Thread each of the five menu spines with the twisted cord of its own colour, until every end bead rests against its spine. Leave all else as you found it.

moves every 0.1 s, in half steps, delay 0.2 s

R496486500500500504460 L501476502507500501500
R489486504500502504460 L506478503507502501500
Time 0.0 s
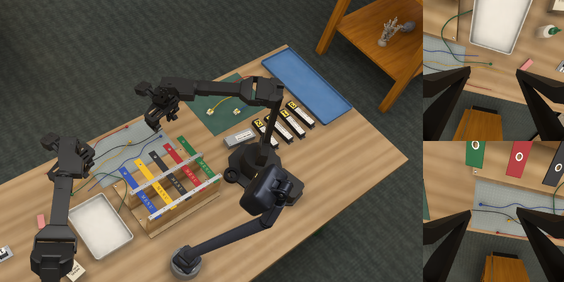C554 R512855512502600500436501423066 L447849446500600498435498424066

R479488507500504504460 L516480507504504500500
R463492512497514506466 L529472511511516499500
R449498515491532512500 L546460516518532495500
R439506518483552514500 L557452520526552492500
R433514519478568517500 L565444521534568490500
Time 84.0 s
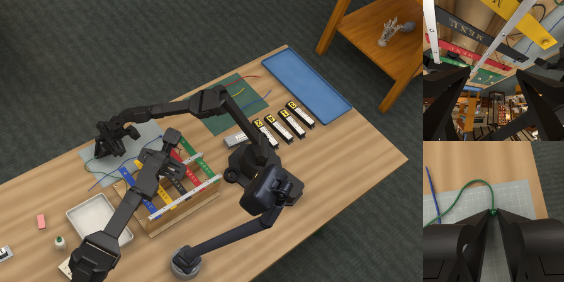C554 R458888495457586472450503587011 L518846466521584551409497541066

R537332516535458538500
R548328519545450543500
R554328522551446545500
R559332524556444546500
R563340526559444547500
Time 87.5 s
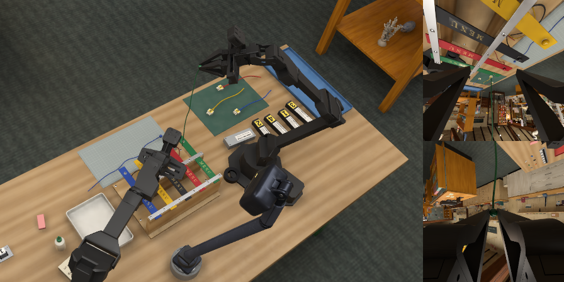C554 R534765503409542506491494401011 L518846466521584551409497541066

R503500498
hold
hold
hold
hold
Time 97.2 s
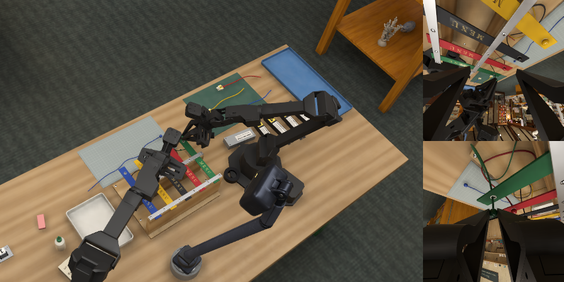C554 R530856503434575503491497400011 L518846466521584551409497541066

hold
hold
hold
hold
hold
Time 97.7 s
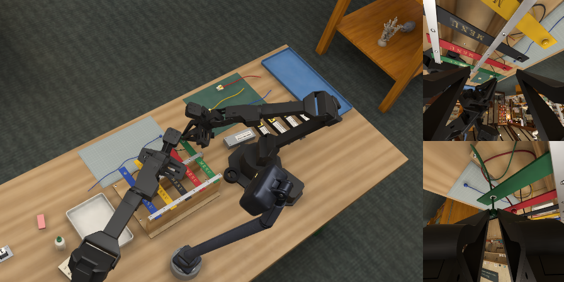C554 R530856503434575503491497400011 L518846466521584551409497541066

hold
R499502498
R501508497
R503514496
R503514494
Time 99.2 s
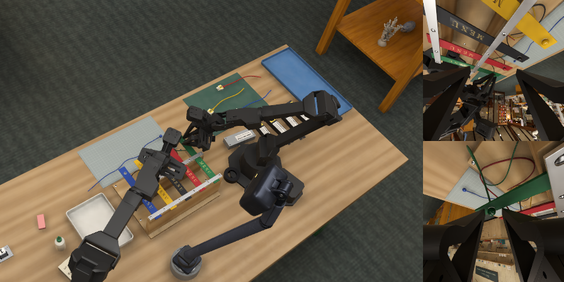C554 R531860502433574503491496400024 L518846466521584551409497541066

R494480501500502504500 L492452498509498495500
R490460503497504506500 L479452496
R485444506486514503500 L461454488508498498500
R479432512471526502500 L439452482508502498500
R475436525458542498500 L416452474506510499500
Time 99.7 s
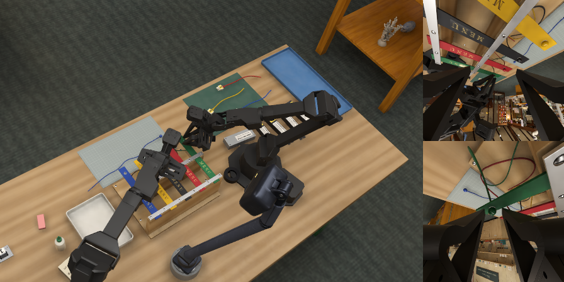C554 R532860502433575504491496401025 L517846466521584551409498541066

R472448536445554496500 L401454466504518500500
R466466542439562493500 L389456462503526498500
R463482544435566491500 L386458456501532497500
R462496542437568490500 L387458454503534496500
R462504542436568488500 L389460450503536494500
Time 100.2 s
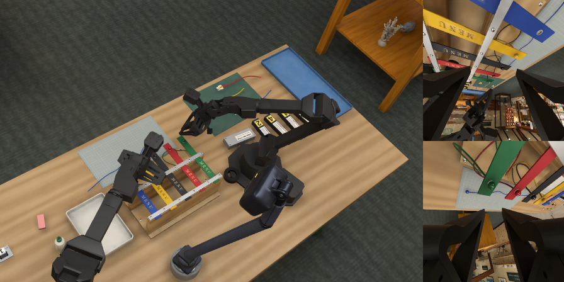C554 R528852507438578499461468414025 L501846459525585546415496552066

R464510538438568487500 L393462448505534493500
R466514537438568487500 L394466450506532490500
R468516537439568486500 L395470451508526489500
R469518534439568486500 L399472456508520491500
R470520533440570483500 L411472460508512491500
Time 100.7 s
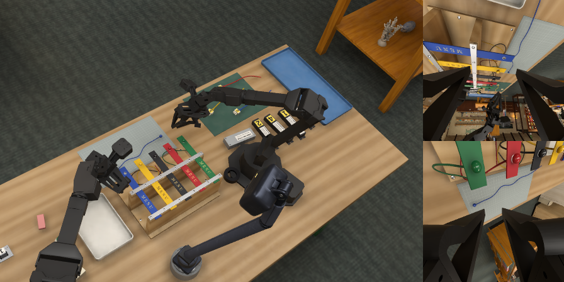C554 R523856513445583491425447461025 L480846450537586536431499572066

R472522532442570482500 L427470468
R471524530443568480500 L447470475509500495500
R469526531444568479500 L463468484510496497500
R469530531443568477500 L481468490
R469534531445568476500 L491468496
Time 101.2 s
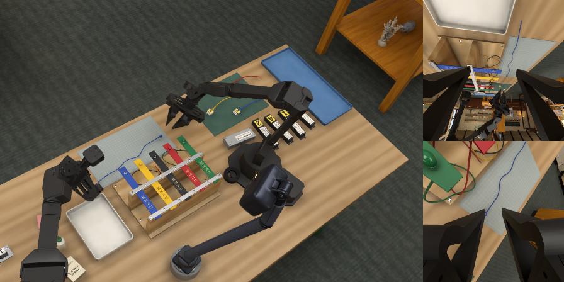C554 R519863518452586481413456522025 L464846444543584534436501577066

R471538530448566477500
R472540527452564476500
R474540526460556479500
R476536523468546484500
R482532517480530488500
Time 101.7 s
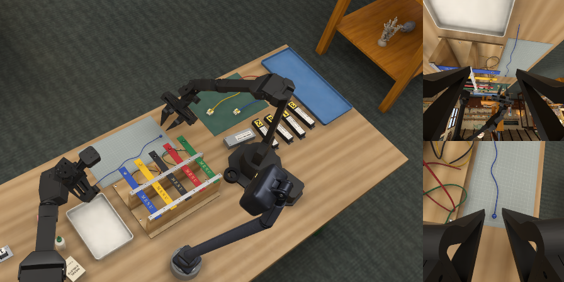C554 R515873522457585470429489570025 L462846443543583535435501576066

R489528513487518493500
R492516509
hold
hold
hold
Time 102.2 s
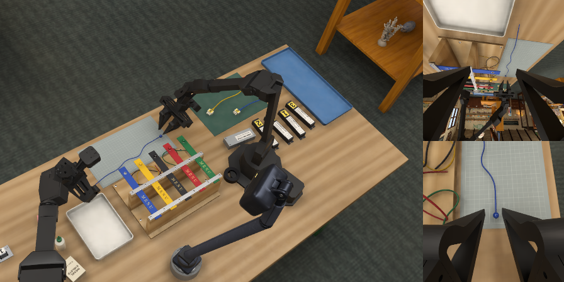C554 R514881524460585465441505580025 L462846443543583535435501576066

R494506510
R497520511
R498534513
R501538511
R501532511
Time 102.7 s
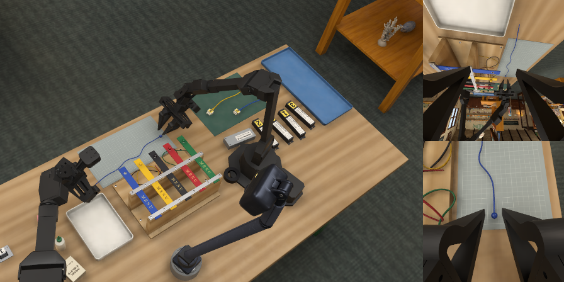C554 R513883524459585466441504581025 L462846443543583535435501576066

R500524509
R500514509
R499508507
hold
hold
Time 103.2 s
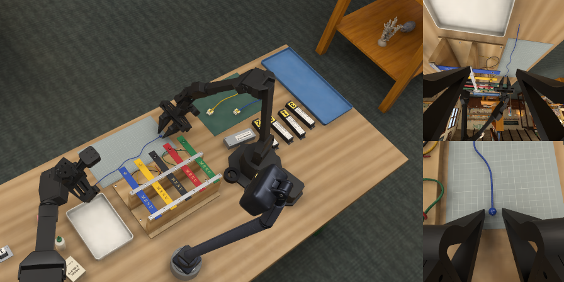C554 R514889525459585466441504581025 L462846443543583535435501576066

hold
R498498505501502502497
hold
R499498503501502502497
hold
R501498502501500502497
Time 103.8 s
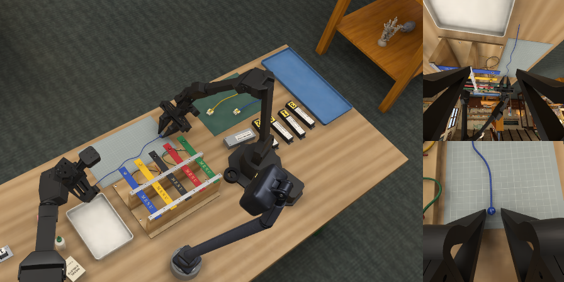C554 R514889525459585466442504581021 L462846443543583535435501576066

hold
R502498499500500500497
hold
R501498502500500500497
hold
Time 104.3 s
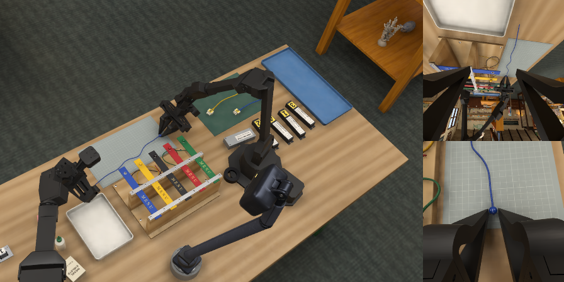C554 R514889526458584466442504582014 L462846443543583535435501576066

R500498500500500500497
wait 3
R492474502503498505500
R482450501505494509500
R475418496511486515500
R466388489519474521500
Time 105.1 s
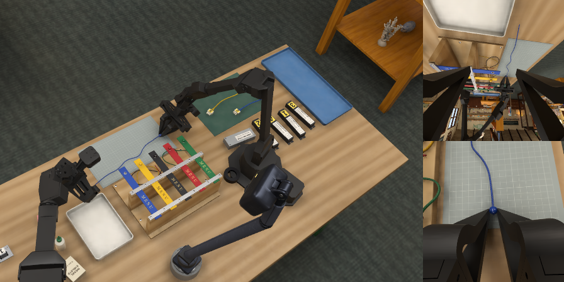C554 R514889526458584466442504582011 L462846443543583535435501576066

R461368476531460531500
R460358465539446537500
R457354460549438541500
R458354457552434544500
R458356457556434546500
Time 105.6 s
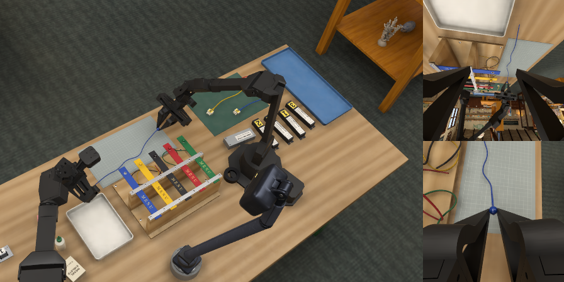C554 R511876523456584468432492572011 L462846443543583535435501576066

R458358457557434548500
R459358459560434549500
R459358459561436548500
R459356456564438549500
R458354455564440549500
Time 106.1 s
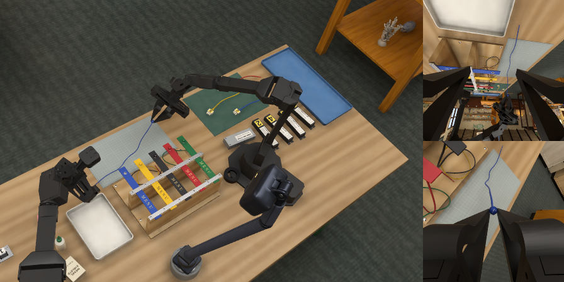C554 R503851515446580475416450522011 L462846443543583535435501576066

R459354452565442551500
R461352451567442550500
R464352449567444550500
R467352445569446549500
R468356442568448547500
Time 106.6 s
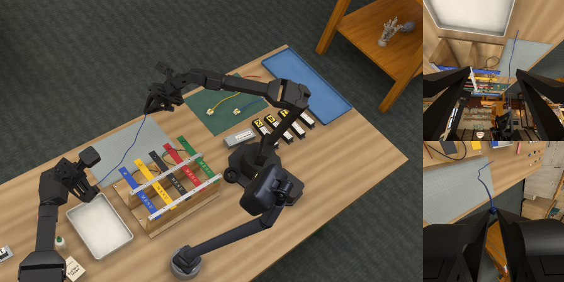C554 R496829506434573482436433463011 L462846443543583535435501576066

R464358440569450546500
R466354439568454544500
R466348436567456545500
R471348432566458543500
R473348428562462541500
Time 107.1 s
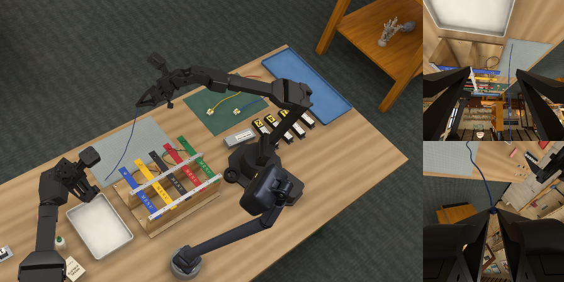C554 R490810497423562486470446421011 L462846443543583535435501576066

R476350421556464538500
R482354419549468534500
R491366423535474526500
R497382430522480519500
R504400438510484513500
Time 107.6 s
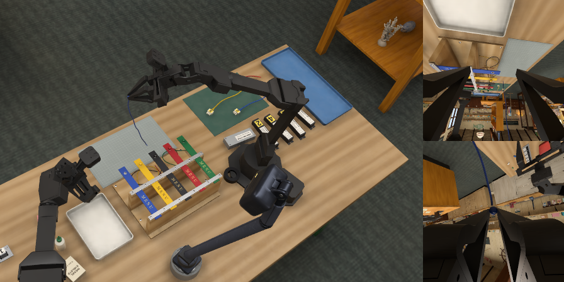C554 R484782482413547487507484401011 L462846443543583535435501576066

R509414447505486509500
R515430450501488506500
R520440454501488506500
R527446462499490507500
R531450473498492508500
